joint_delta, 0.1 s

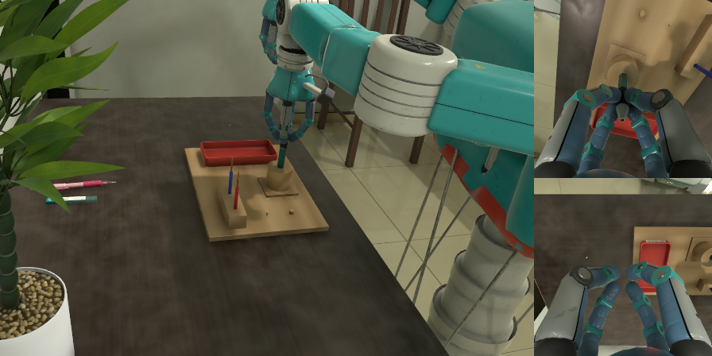R joints 102 73 -81 108 109 -89 -2, 445 -275 202, -1 -1 -100, 55 84 -1, 13, tips 0 -13 123, 13 0 123, 0 13 123, -13 0 123. L joints 100 12 -73 72 -87 91 155, 444 -76 126, 0 0 -100, 25 97 0, 10, tips 0 11 124, 12 0 123, 0 -12 124, -11 0 124. Torso joints 328. Base. Camera 570 714 516, -11 -85 -52, -99 7 10

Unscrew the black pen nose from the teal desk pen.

R500500500500500500500501t500500500i500500500m500500500r500500500 L498500502502498502226506t500504499i504500499m500498500r497500499 B500500500
